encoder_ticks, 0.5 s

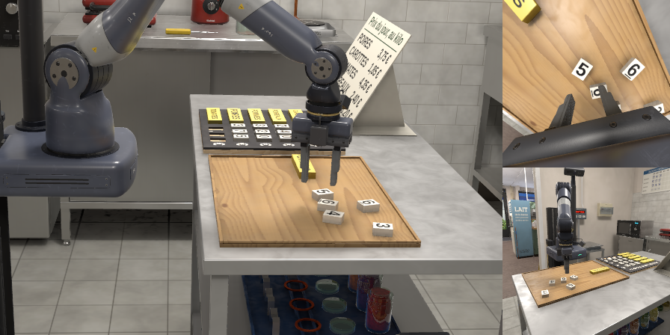R joints 23 49 73 0 58 -94, 545 -203 66, 0 0 -100, 94 -33 0, 46. Torso joints 534. Base. Camera 267 -1739 594, 9 95 -31, 100 -8 4
2308,2602,2878,2051,2709,981,46,534,0,0,2048

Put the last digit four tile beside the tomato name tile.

2386,2710,2698,2051,2780,936,46,535,0,0,2048
